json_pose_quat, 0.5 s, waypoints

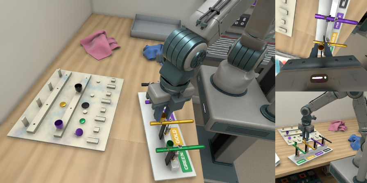R 373 323 937, 1 -2 -100, -88 -48 0, 21. Base. Camera 441 654 1341, 3 -72 -70, -99 -13 9
{"arm": {"position": [0.373, 0.323, 0.937], "rotation": [0.004, 0.860, -0.510, 0.008], "gripper": 0.021}, "base": [0.000, 0.000, 0.000]}

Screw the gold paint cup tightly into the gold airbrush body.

{"arm": {"position": [0.372, 0.323, 0.937], "rotation": [0.001, 0.536, -0.844, 0.007], "gripper": 0.010}}
